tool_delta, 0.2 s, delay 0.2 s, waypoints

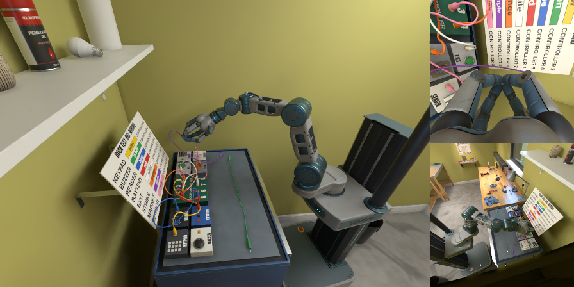R -147 502 817, -82 57 -6, -45 -58 68, 6, tips 0 -12 157, 13 0 157, 0 12 157, -13 0 157. Base. Camera 1676, -1 55 83, 100 1 0

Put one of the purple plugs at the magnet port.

R481519524497500501494t500527482i461500468m500460467r540500467 B501500500
